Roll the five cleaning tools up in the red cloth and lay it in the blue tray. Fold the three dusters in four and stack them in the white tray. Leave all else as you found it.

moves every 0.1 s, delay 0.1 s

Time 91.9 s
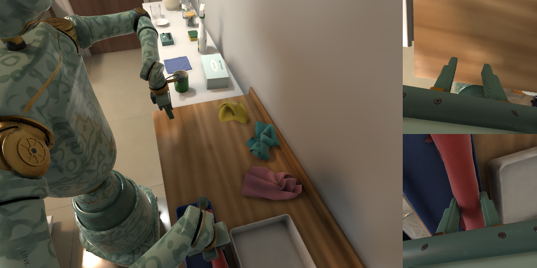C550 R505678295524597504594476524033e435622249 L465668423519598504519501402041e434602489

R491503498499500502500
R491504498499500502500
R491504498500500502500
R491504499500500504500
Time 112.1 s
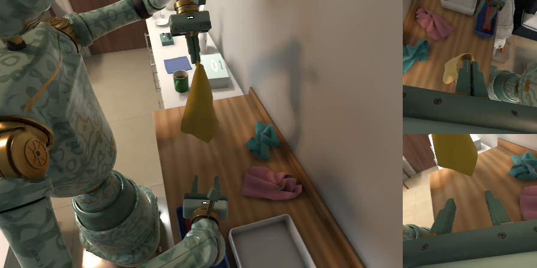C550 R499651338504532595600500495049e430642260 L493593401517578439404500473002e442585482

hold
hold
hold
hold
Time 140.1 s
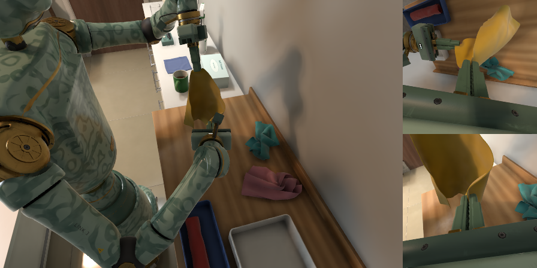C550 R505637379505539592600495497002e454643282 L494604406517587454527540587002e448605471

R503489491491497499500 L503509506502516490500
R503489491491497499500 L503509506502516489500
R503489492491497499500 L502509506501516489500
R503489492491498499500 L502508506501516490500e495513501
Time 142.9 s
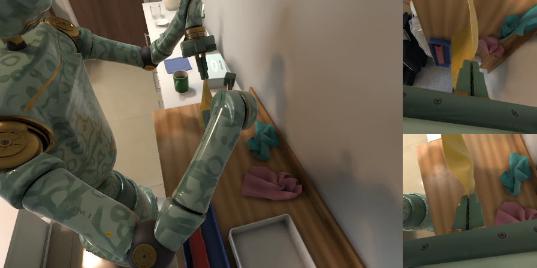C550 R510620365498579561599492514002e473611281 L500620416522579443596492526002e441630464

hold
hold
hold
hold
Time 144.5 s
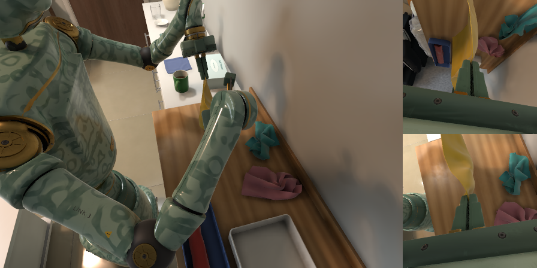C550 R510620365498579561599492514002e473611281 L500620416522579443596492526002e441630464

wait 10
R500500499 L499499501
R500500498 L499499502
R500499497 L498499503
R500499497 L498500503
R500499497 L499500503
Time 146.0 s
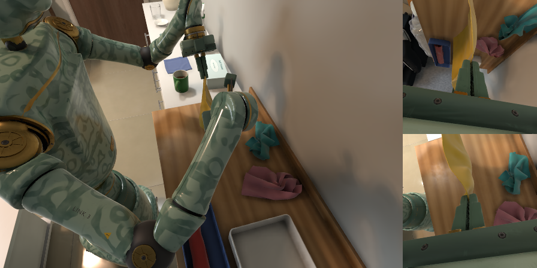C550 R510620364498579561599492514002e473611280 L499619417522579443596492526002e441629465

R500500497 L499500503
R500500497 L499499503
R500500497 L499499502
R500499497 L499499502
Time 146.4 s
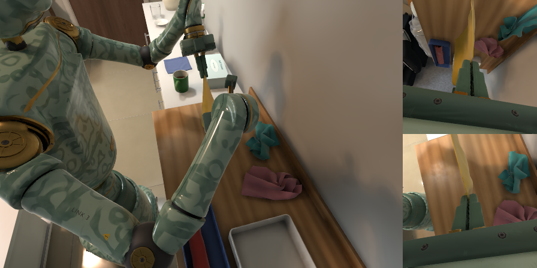C550 R511620363498579561599492514002e472611280 L499619418522579443596492526002e440629466

R500499497 L499500503
R499500501 L499500499
R499500501
hold
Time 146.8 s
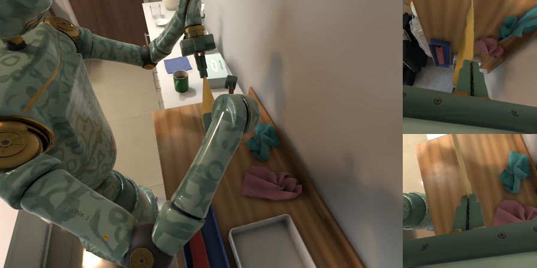C550 R511620363498579561599492514002e472611279 L499620418522579443596492526002e440630466

L500499500
hold
hold
hold
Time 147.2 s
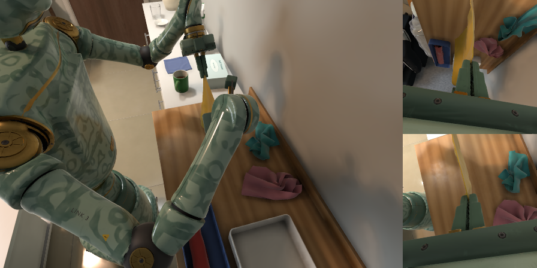C550 R511620363498579561599492514002e472611279 L499619418522579443596492526002e440629466

hold
hold
hold
hold
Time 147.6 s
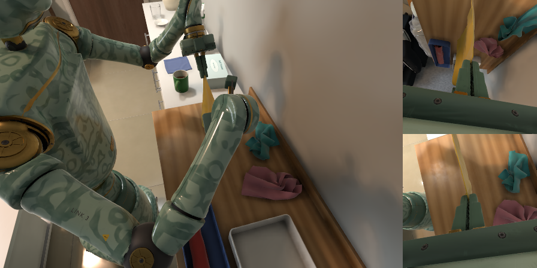C550 R511620363498579561599492514002e472611279 L499619418522579443596492526002e440629466

hold
hold
hold
hold
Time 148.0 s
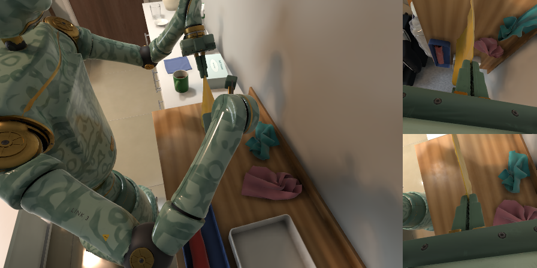C550 R511620363498579561599492514002e472611279 L499619418522579443596492526002e440629466

hold
hold
hold
hold
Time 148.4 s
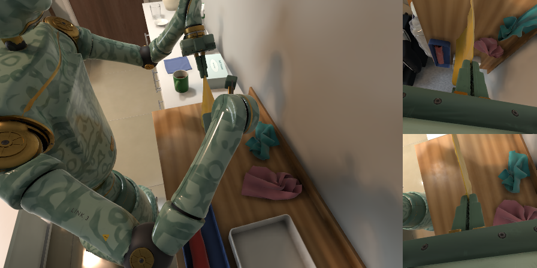C550 R511620363498579561599492514002e472611279 L499619418522579443596492526002e440629466

hold
hold
hold
hold
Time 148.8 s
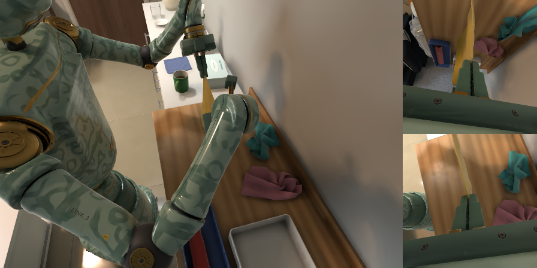C550 R511620363498579561599492514002e472611279 L499619418522579443596492526002e440629466

hold
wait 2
R509503502 L509503502
R518506505 L518507504
R520508505 L520509505
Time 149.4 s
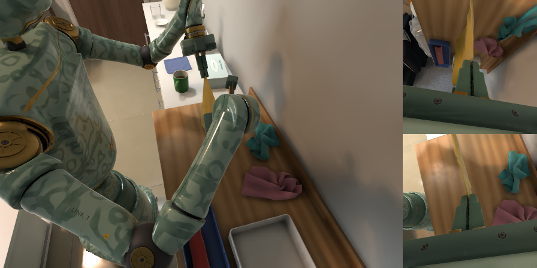C550 R512620363498579561599492514002e473611280 L501620419522579443596492526002e441629465

R516508504500500500500 L516508503
R511507503 L512507502
R508507502 L509508502
R505508502 L506509501
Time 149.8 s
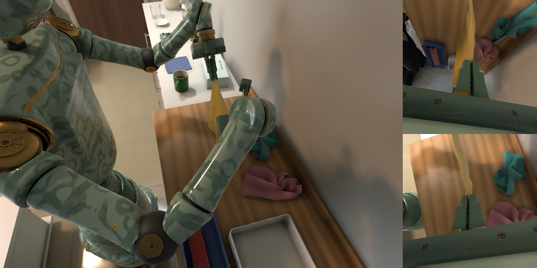C550 R520624365497579561599492514002e475612285 L508624420521579443596492526002e443630460

R503509501 L503509501
R499508500 L498509500
R495508499 L495508499
R491509498 L491508498
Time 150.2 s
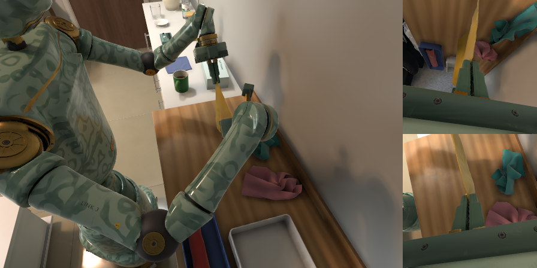C550 R521628365497579561599492514002e474614286 L510628421522579443596492526002e443632458

R488509497 L488509497
R485508497 L485509496500501500500e490513500
R482508496 L482508496e488513502
R478508495 L477508495e485513506
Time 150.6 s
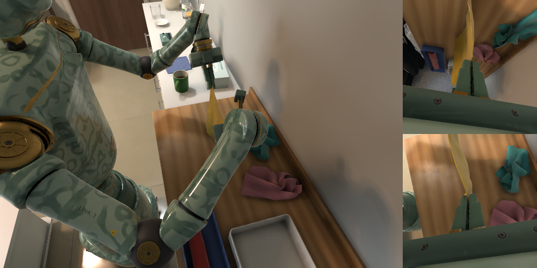C550 R516632364498579561599492514002e472617283 L505632420522579443596492526002e439637458

R474508494 L474508495e483514508
R472508495 L473508494
R473509494 L473509494
R474510494 L474510495
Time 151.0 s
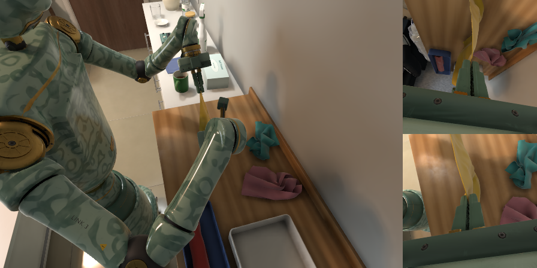C550 R504636362498579561599492514002e465621274 L493637417522579443596491526002e429645462

R474510495 L474511495
R475511495 L474512494
R475512495 L475512495e479515499
R476513495e485509489 L476512495
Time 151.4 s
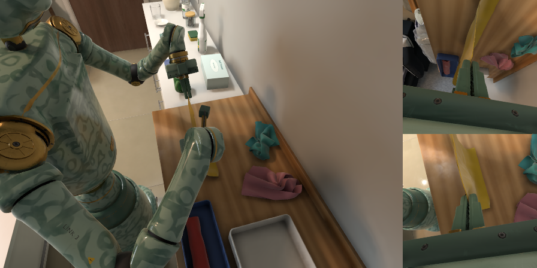C550 R494641360498579561599492514002e460623269 L483641415522579443596491526002e423649463

R477513495 L477513495
R478513495 L477514495
R478514495 L477514495
R478514495 L478514496
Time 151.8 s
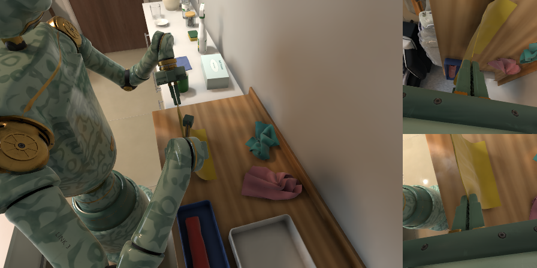C550 R484647358498579561599492514002e453626264 L473647413522579443596492525002e413656462

R479514496 L480514496
R482513497 L483514496e478512489
R486513497 L486513497
R490512497 L490511498
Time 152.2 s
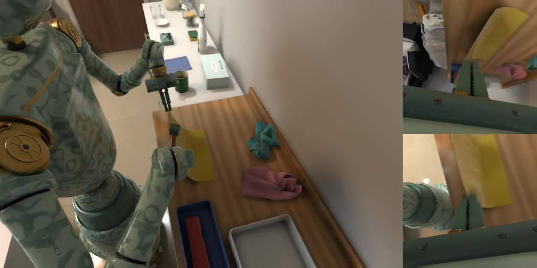C550 R475653356498579561599492514002e447628259 L464654411522579443596492525002e403661459

R493510498 L492510499
R495509499 L495510499
R496508499 L497508499
R498505499 L498504500500500500500
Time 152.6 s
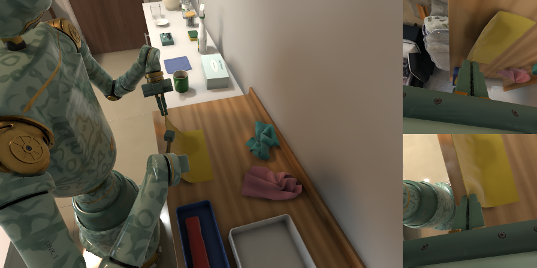C550 R472658355497579561599492514002e443629258 L461658411522579443596492525002e397664455

L499501500
hold
hold
hold
hold
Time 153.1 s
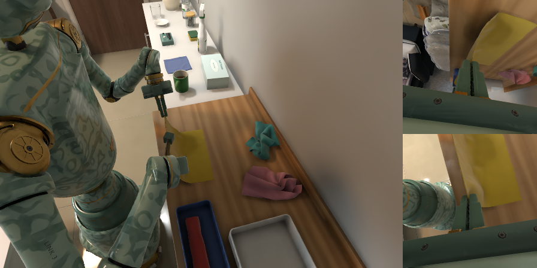C550 R472659355497579561599492514002e443630258 L460660411522579443596492525002e395664454

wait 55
R506501502497503504500 L506501501501497505500
R512502503495506509500 L513502502501494510500
R516503503494506511500 L517504504501494512500
R516504503493506510500 L516504503502494512500e524489510
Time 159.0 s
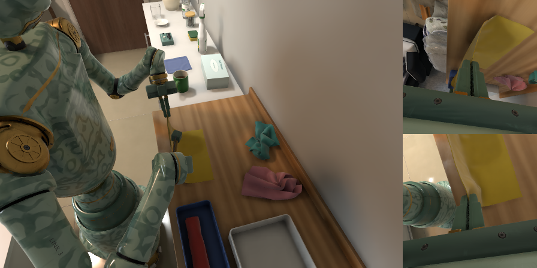C550 R475660356494582557600502509002e446630260 L464660411516582445595501531002e400662457

R515504503493507510500 L515504503502493511500
R516505503493507510500 L516505503502493511500
R517506503493506510500 L518506503502493512500
R518508503493507510500 L519507504502493512500
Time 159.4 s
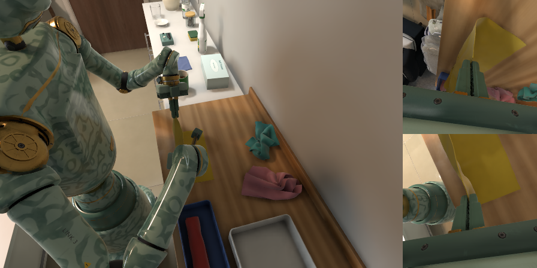C550 R483663357486586550598518498002e454629267 L472663412506586449590517540002e410657461

R518509503493507510500 L519509504502493512500
R517510503493507510500 L518510503502493512500
R517511503493507511500 L517511503502493512500
R516512503493507510500 L516511503502493512500
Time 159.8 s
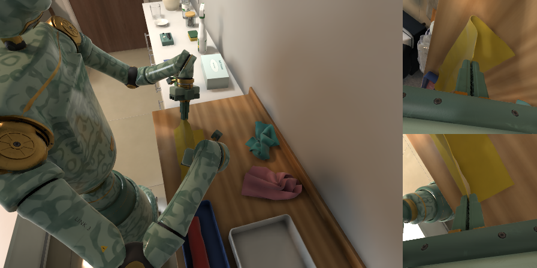C550 R491667359476587543593533485002e462628275 L480667414494587452580533550002e420651462

R514512502494507509500 L515512502502493511500
R512512502494506509500 L513513502502494510500
R511513502494506508500 L511513502502494509500
R511514502494506508500 L511513502502494509500e512496488
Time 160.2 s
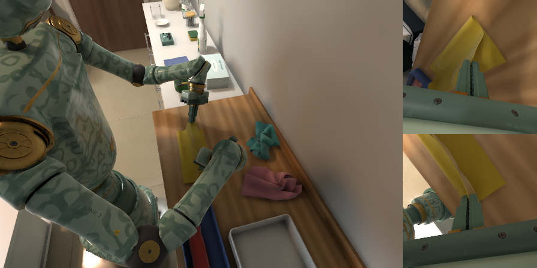C550 R497673360466587537585545473002e467627284 L487673415483587453568545558002e428647460

R509514501495506508500 L509514502502494510500
R508514501495505508500 L508514501502494509500
R506514501495505507500 L507514501501495508500
R505514501495505506500 L505514502501496507500
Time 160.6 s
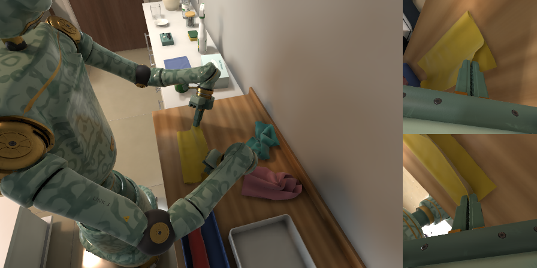C550 R501680360457584533575553461002e471628294 L491680415474584453554554565002e435644454

R504514501496504505500 L504514501502496507500
R503513501496503505500 L504513501502496506500
R502508500498502503500 L502508500
L500502500500499501500
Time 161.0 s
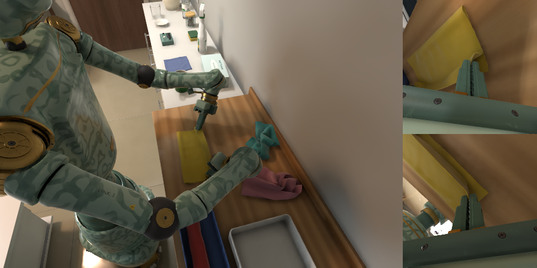C550 R503685361453582531569557455002e472628300 L493685416469582453546557568002e438642451

hold
hold
hold
hold
R494490499501499497500 L494489499500501496500
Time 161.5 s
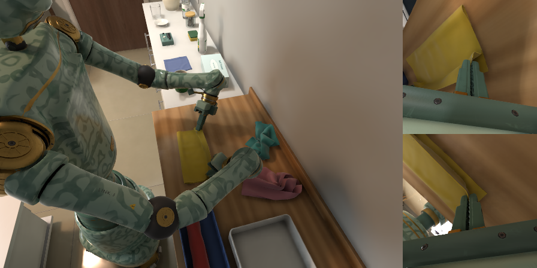C550 R503685361453582532569557455002e472628300 L493686416469582453546557568002e438642450

R488480498503497495500 L489478498499503493500
R484476497505496494500 L484476497499505492500
R483478496505495494500 L483478497498505493500
R483480496504495494500 L482480497498504493500
